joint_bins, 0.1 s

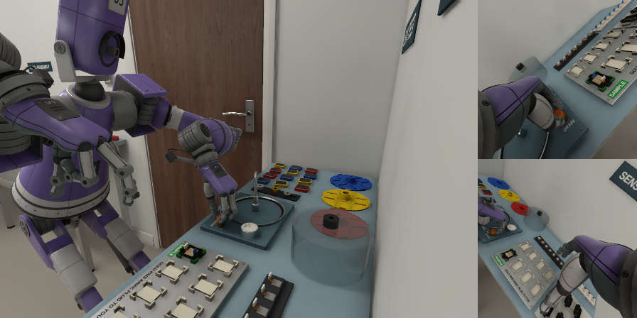R joints 97 65 -28 128 82 -97 33, 446 -230 1034, 0 0 -100, 94 35 0, 96, tips 15 -12 123, 24 105 124, 6 106 125, -10 40 67. L joints 92 41 -68 130 38 -88 63, 470 62 842, 1 -1 -100, -97 25 -1, 11, tips 14 -32 124, 22 -57 125, 6 -58 124, -11 -43 56. Torso joints 328. Base. Camera 798 -422 1193, -46 83 -31, 88 48 -2

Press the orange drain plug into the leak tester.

128 128 128 128 128 128 128 255 128 128 128 128 128 128 128 128 128 128 128 128 131 128 127 129 130 127 129 0 128 128 128 128 128 128 128 128 128 128 128 128 128 128 128 128
